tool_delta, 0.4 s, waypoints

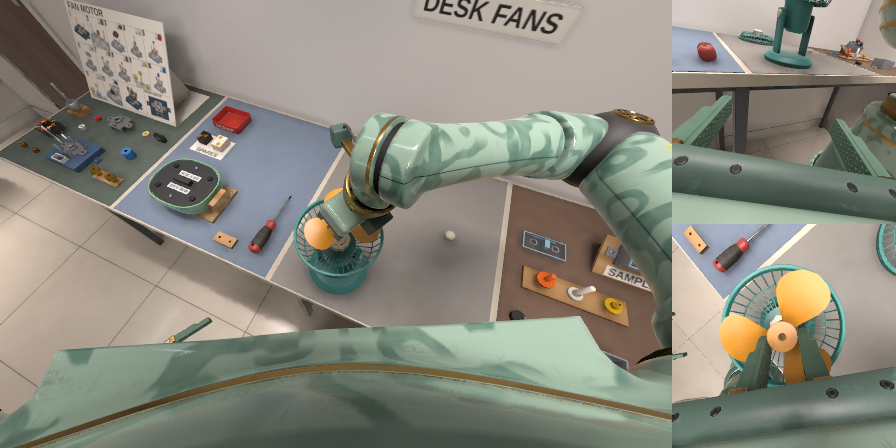R 15 377 220, -20 95 24, 76 0 65, 30. L -262 614 37, 80 7 59, 59 4 -80, 110. Base. Camera 624, 0 87 49, 100 0 0

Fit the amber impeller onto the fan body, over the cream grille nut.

R498496505500500500470 L500500500499500500500 B500500501
